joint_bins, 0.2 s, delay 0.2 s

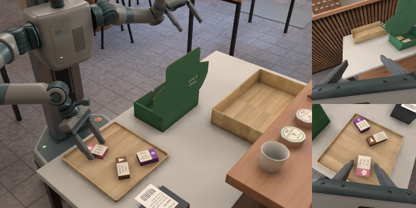R joints 97 52 -97 107 -100 62 29, 688 -247 29, 41 22 -89, 48 -88 0, 79. L joints -24 65 73 139 -98 89 20, 422 531 208, 82 0 -57, -5 -100 -7, 128. Torso joints 549. Base. Camera 1516 -673 927, -60 53 -61, 66 75 -1

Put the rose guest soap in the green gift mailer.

128 128 128 128 128 128 128 87 128 128 128 128 128 128 128 255 128 128 128 128
